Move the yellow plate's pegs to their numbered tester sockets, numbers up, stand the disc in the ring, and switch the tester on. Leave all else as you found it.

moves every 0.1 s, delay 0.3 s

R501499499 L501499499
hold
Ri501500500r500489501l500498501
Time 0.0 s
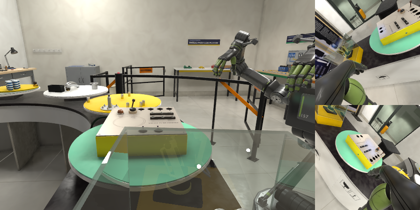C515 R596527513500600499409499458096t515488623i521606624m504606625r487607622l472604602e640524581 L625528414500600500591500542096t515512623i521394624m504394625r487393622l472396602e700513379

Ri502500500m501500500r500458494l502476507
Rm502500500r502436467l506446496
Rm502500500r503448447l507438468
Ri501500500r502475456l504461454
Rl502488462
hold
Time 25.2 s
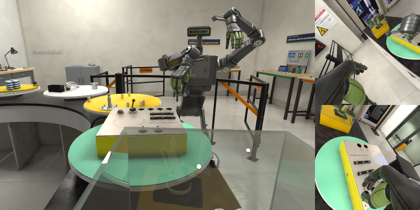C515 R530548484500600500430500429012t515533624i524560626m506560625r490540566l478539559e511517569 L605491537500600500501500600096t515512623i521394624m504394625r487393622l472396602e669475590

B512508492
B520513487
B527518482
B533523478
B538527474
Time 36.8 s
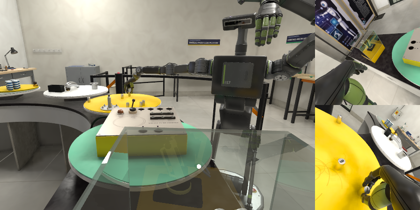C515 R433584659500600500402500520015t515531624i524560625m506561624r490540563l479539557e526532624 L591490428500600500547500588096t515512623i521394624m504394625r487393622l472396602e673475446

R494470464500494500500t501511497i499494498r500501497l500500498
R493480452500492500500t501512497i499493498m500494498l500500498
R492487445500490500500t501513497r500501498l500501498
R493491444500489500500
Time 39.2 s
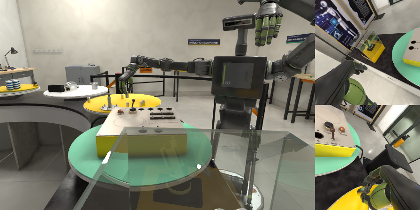C515 R450559542500600500434500425014t515531624i524560626m506561625r489543556l478542551e516522616 L591491428500600500547500588096t515512623i521394624m504394625r487393622l472396602e673475446

R540494461500486499500
R541494462500486500500
R543494463500486500500
R544494465500487500500
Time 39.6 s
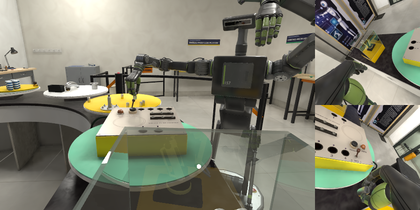C515 R466557524500600500452500412014t515531624i524560626m506561625r489543556l478542551e512522611 L591491428500600500547500588096t515512623i521394624m504394625r487393622l472396602e673475446

R546494468499488500500
R547494470499488499500
R548495471500489499500
R548495473500490500500
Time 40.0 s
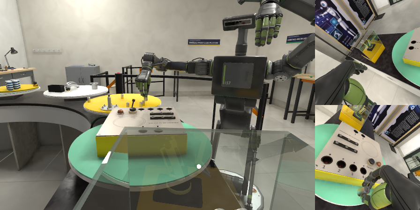C515 R483556508500600501470500404014t515531624i524560626m506561625r489543556l478542551e506521604 L591491428500600500547500588096t515512623i521394624m504394625r487393622l472396602e673475446

R545497476500491500500
R538500479499492500500e491498476
R525506487e495499485
R512510494e499500494
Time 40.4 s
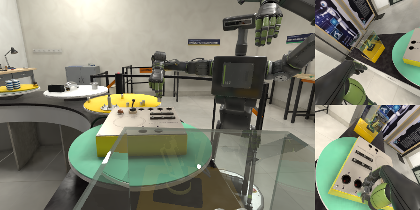C515 R504554495500600500487500401014t515531624i524560626m506561625r489543556l478542551e500521593 L591491428500600500547500588096t515512623i521394624m504394625r487393622l472396602e673475446

R504507499e501501499
R502501501
hold
hold
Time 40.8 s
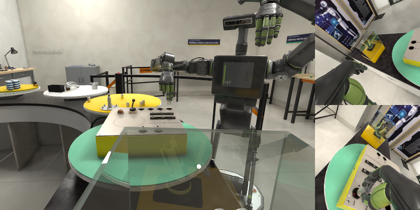C515 R514557488500600500493500400014t515531624i524560626m506561625r489543556l478542551e497521586 L591491428500600500547500588096t515512623i521394624m504394625r487393622l472396602e673475446

hold
hold
hold
R501498502
hold
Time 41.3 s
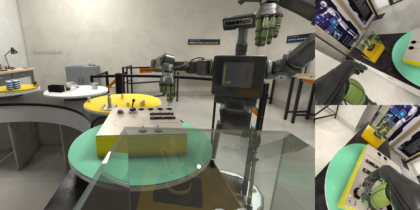C515 R515557488500600500493500400014t515531624i524560626m506561625r489543556l478542551e498521586 L591491428500600500547500588096t515512623i521394624m504394625r487393622l472396602e673475446

hold
hold
R501502499
R501505498
R501508498
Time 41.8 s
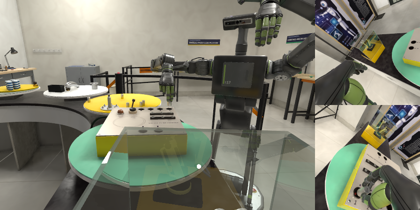C515 R515557489500600500493500400014t515531624i524560626m506561625r489543556l478542551e498521587 L591491428500600500547500588096t515512623i521394624m504394625r487393622l472396602e673475446

R501510500
R502512501
R502512501
R502512500
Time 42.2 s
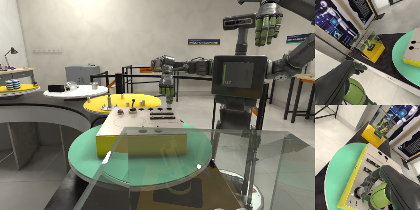C515 R514560488500600500493500400014t515531624i524560626m506561625r489543556l478542551e498522586 L591491428500600500547500588096t515512623i521394624m504394625r487393622l472396602e673475446

R501510500
R501505500
hold
hold
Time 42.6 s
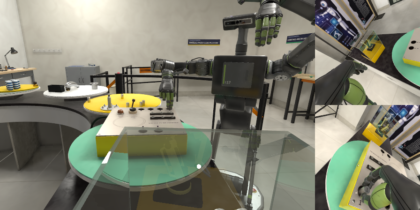C515 R515566488500600500493500400014t515531624i524560626m506561625r489543556l478542551e498522587 L591491428500600500547500588096t515512623i521394624m504394625r487393622l472396602e673475446

R501499501t501506499i499496499m500497499
Rt501500500i500499500m500499500
Rt500498500i500502500m500502500
Rt500496500i500504500m500505500
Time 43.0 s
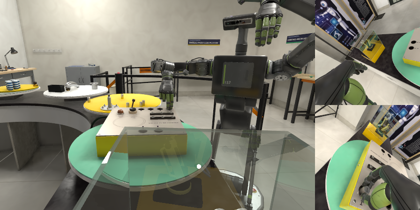C515 R514567488500600500493500400014t515531624i524560626m506561625r489543556l478542551e498523587 L591491428500600500547500588096t515512623i521394624m504394625r487393622l472396602e673475446

Rt499493500i500511500m500509500r500499502l500499501
Rt499493500i500510499r501497503l501497503
Rt500497500i500506499r500498506l500499504
Rm500501500r500499504l500499503
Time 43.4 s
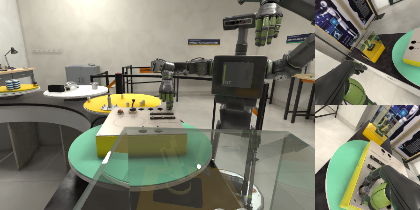C515 R514567488500600500493500400021t516528624i524563626m506565625r489543556l478542551e498523587 L591491428500600500547500588096t515512623i521394624m504394625r487393622l472396602e673475446

Rr500500503l500501504
Rr500500502l501499504
R501494500r500500502l501499504
R501487500i500499500r500500502
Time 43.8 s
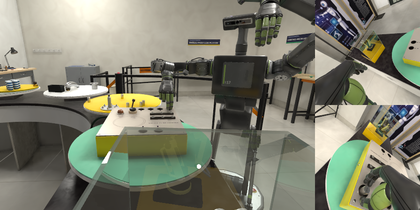C515 R514567488500600500493500400032t515523624i524571625m506571625r490540561l478540555e498523587 L591491428500600500547500588096t515512623i521394624m504394625r487393622l472396602e673475446

R495483506500499500500r500500502
R485483515500497500500r500500502
R474489525500495500500r500500502
R466496532500494500500e513500531
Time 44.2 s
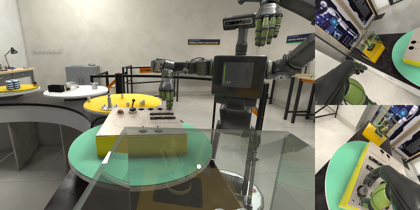C515 R514564488500600500494500400032t515524624i524571625m506571625r490540564l479539559e498522587 L591491428500600500547500588096t515512623i521394624m504394625r487393622l472396602e673475446

R463501535500493500500e515501530
R463502537500492500500e514501527
R465503539500491500500e515500523
R468505541501490500500e514501521
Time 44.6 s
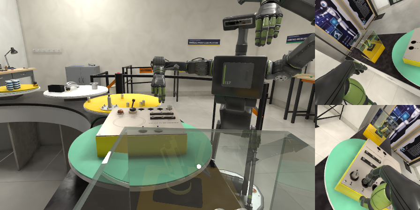C515 R502561500500600500501500400032t515524624i524570625m506571625r490540566l479539559e502521597 L591491428500600500547500588096t515512623i521394624m504394625r487393622l472396602e673475446

R470505543501490501500e513502519
R472505544500490501500e512502516
R475506546500490500500e511502513
R478506548501490500500e510502512
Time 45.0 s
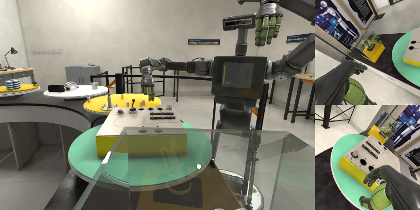C515 R486563517501600500514500401032t515524624i524570625m506571625r490540566l479539559e509522608 L591491428500600500547500588096t515512623i521394624m504394625r487393622l472396602e673475446

R480505549501490500500e510501510
R484505550500491500500e510502510
R487505551500492501500e510503510
R490505551501492501500
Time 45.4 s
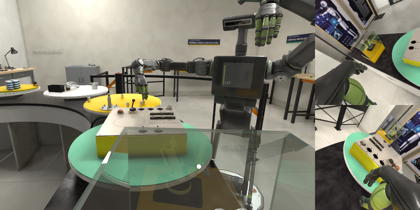C515 R475566537500600500529500404032t515524624i524570625m506571625r490540566l479539559e514523614 L591491428500600500547500588096t515512623i521394624m504394625r487393622l472396602e673475446

R493506549501492500500
R495507544501494500500
R496508532501496500500
R498511517
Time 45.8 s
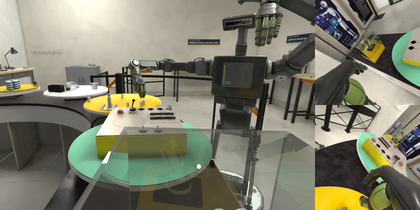C515 R470569559500600499540499408032t515524624i524570625m506571625r490540566l479539559e519524619 L591490428500600500547500588096t515512623i521394624m504394625r487393622l472396602e673475446

R500509505
R501504500
hold
R501499500
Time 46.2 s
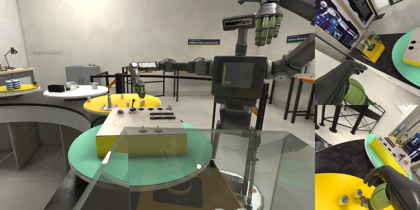C515 R468573570500600500545500411031t515524624i524570625m506570625r490540566l479539559e521524621 L591490428500600500547500588096t515512623i521394624m504394625r487393622l472396602e673475446

hold
R501501500
R501507499
R500513499
R500517499
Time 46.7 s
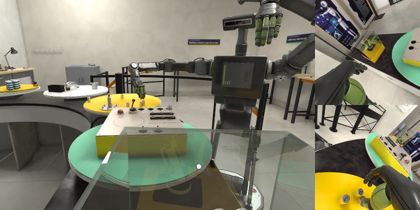C515 R468574570500600500545500411031t515524624i524570625m506570625r490540566l479539559e521524621 L591490428500600500547500588096t515512623i521394624m504394625r487393622l472396602e673475446

R500517499
R500514499
R501508499
hold
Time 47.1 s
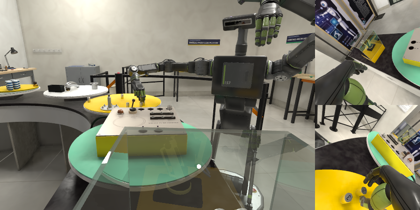C515 R468581570500600500545500411031t515524624i524570625m506570625r490540566l479539559e521524621 L591490428500600500547500588096t515512623i521394624m504394625r487393622l472396602e673475446

hold
hold
Rt500510500i500490500m500490500
Rt500503499i499500500m500498499
Rt500503500i499498500m500496500
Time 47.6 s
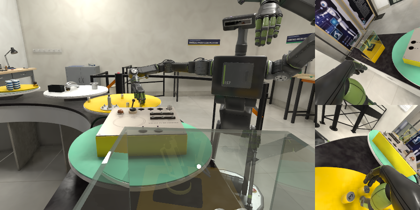C515 R468584570500600500545500411031t515524624i524570625m506570625r490540566l479539559e520525620 L591490428500600500547500588096t515512623i521394624m504394625r487393622l472396602e673475446

Rt500503500i500496500m500496500
Rt500502501i500496501m500496501
Rt500503500i500496500m500495500
Rt500501500m500499500
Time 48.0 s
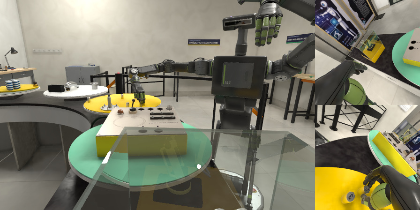C515 R468584570500600500545500411023t515528624i524567625m506566625r490540566l479539559e520525620 L591490428500600500547500588096t515512623i521394624m504394625r487393622l472396602e673475446

Rt500506498i499497499m500497498r500500499l500500499
Rt501510497i499496499m500495498r500500497l501500497
Rt501512496i499495498m500494497
R501494500i499494498m499494498r500500497
